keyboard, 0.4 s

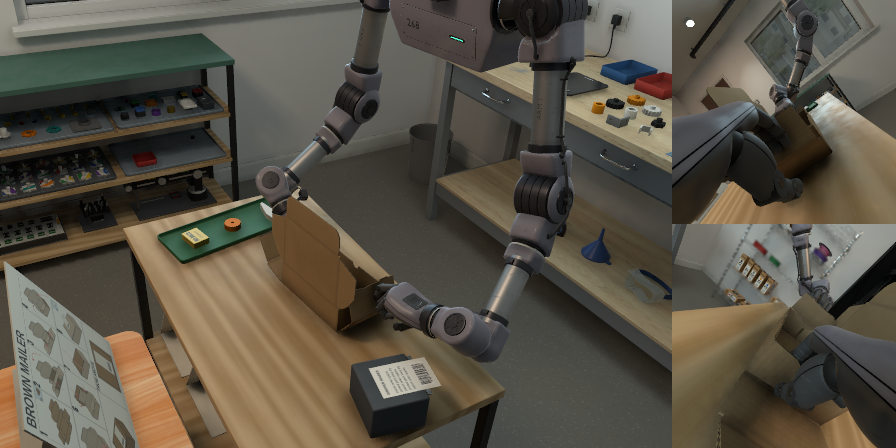R -17 944 1264, 15 96 -26, 61 -29 -74, 0, tips 14 43 123, 21 54 126, 5 55 126, -12 42 56, -28 40 51. L 154 894 1040, -36 82 44, 52 57 -64, 44, tips 15 -17 124, 23 -75 125, 5 -76 126, -11 -40 66, -27 -38 60. Base. Camera 1742, 2 54 84, 100 -4 0

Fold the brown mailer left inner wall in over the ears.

L> a28 r5 w36 i2 j1 index 0 -1 0
